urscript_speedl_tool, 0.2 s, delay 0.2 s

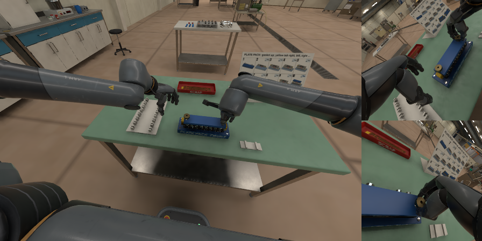R 212 443 392, 2 100 2, 56 -3 83, 25, tips 13 25 123, 25 67 125, 6 67 125, -14 59 121. L -55 366 400, 4 100 0, -57 2 -82, 70, tips 16 -3 123, 27 -90 125, 6 -90 124, -16 -90 121. Base. Camera 541, 0 75 66, 100 0 0

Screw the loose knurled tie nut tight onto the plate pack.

speedl(in_tool([0.000, 0.000, 0.000, 0.00, 0.00, 0.00]), a=5) # right
rq_move(140) # right
set_thumb([0.012, -0.044, 0.000]) # right
set_index([0.006, 0.045, 0.000]) # right
set_middle([0.000, 0.044, 0.000]) # right
set_ring([-0.006, 0.068, 0.000]) # right
speedl(in_tool([0.000, 0.000, 0.000, 0.00, 0.00, 0.00]), a=5) # left
rq_move(68) # left
set_thumb([0.000, 0.000, 0.000]) # left
set_index([0.000, 0.000, 0.000]) # left
set_middle([0.000, 0.000, 0.000]) # left
set_ring([0.000, 0.000, 0.000]) # left
set_base([0.000, 0.000, 0.00])
